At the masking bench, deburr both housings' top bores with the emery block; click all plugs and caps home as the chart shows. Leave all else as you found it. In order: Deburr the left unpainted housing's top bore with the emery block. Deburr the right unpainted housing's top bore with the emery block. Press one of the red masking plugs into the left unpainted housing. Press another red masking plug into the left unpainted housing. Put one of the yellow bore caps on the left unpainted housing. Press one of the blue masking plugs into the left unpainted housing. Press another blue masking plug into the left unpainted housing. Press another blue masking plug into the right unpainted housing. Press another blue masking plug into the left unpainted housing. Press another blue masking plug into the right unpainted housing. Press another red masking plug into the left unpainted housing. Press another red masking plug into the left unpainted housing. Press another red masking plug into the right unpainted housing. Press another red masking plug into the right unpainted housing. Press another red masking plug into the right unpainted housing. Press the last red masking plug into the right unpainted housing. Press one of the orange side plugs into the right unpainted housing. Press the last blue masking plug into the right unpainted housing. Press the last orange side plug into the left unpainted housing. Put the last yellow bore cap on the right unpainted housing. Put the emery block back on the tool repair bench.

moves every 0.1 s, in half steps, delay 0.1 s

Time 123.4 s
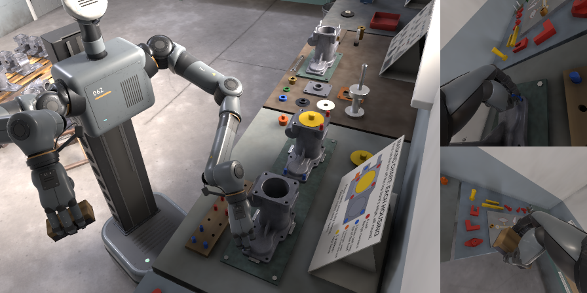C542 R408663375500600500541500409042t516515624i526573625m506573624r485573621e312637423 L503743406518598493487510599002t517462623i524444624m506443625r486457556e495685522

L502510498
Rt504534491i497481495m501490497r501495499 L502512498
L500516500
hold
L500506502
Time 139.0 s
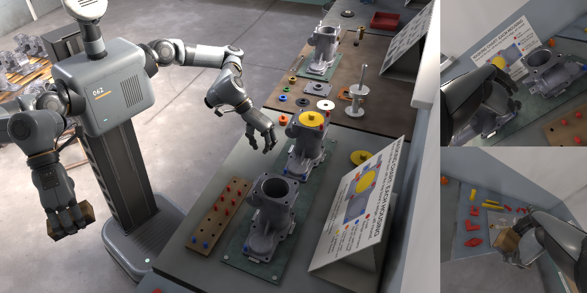C542 R408663375500600500541500409042t516515624i526573625m506573624r485573621e312637423 L517707468504599488413509548020t516471623i525434624m506435624r487460567e500685572

L425526430500498502500e500536413
L426528428e494534411
L430530426e488530410
L432532425498498500500e482528409
L435534423e478524411
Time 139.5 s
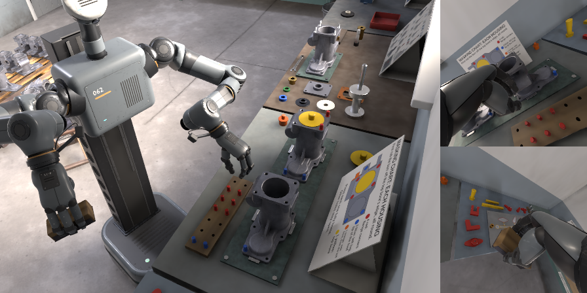C542 R408663375500600500541500409042t516515624i526573625m506573624r485573621e312637423 L497714448503599488412509547020t516471623i525434624m506435624r487460567e498694548

L437536422500498502500e473518414
L441538420e467514415
L444540419e462510418
L448544419498498500500e459508423
L451548420e456506427
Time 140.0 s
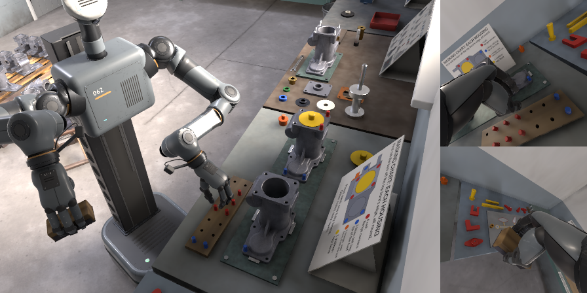C542 R408663375500600500541500409042t516515624i526573625m506573624r485573621e312637423 L481725426503599488411508545020t516471623i525434624m506435624r487460567e489697524

L457552423e455504437
Rt502534491i497481494m501490497r502494499 L465554435e456504449
L481550460e470506472
L493542484
L500526498498500502500
